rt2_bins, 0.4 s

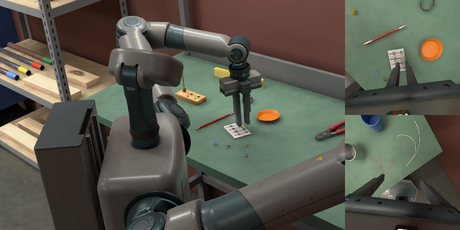R 565 88 179, 0 0 -100, 0 -100 0, 128. L 298 599 40, 0 0 -100, 93 35 0, 18. Camera 211 -1080 992, -8 88 -47, 99 2 -11

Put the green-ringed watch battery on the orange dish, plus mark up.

0 128 128 128 128 128 128 0 129 128 114 128 128 128 219
